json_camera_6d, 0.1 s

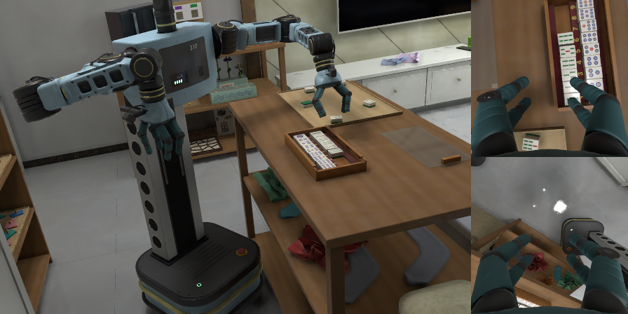R -182 -19 1178, 12 90 42, -74 -20 64, 56, tips 19 -36 131, 19 36 131, -19 36 131, -19 -36 131. L 320 -151 1517, 19 98 1, -98 19 -3, 60, tips 18 38 131, 19 -38 131, -19 -37 131, -19 38 131. Base. Camera 648, -11 -90 -42
{"right": {"position": [-0.182, -0.019, 1.178], "rotation": [-0.660, 0.387, -0.644, -0.742, -0.203, 0.639], "gripper": 0.056, "thumb": [0.019, -0.036, 0.131], "index": [0.019, 0.036, 0.131], "middle": [-0.019, 0.036, 0.131], "ring": [-0.019, -0.036, 0.131]}, "left": {"position": [0.320, -0.151, 1.517], "rotation": [0.032, 0.000, -0.999, -0.980, 0.195, -0.032], "gripper": 0.060, "thumb": [0.018, 0.038, 0.131], "index": [0.019, -0.038, 0.131], "middle": [-0.019, -0.037, 0.131], "ring": [-0.019, 0.038, 0.131]}, "base": [0.000, 0.000, 0.000]}

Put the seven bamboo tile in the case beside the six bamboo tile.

{"right": {"position": [-0.182, -0.019, 1.178], "rotation": [-0.661, 0.385, -0.644, -0.742, -0.202, 0.639], "gripper": 0.056, "thumb": [0.019, -0.036, 0.131], "index": [0.019, 0.035, 0.131], "middle": [-0.019, 0.036, 0.131], "ring": [-0.019, -0.036, 0.131]}, "left": {"position": [0.343, -0.183, 1.597], "rotation": [-0.034, 0.004, -0.999, -0.991, 0.130, 0.034], "gripper": 0.060, "thumb": [0.018, 0.038, 0.131], "index": [0.019, -0.038, 0.131], "middle": [-0.019, -0.038, 0.131], "ring": [-0.019, 0.038, 0.131]}, "base": [0.000, 0.000, 0.000]}
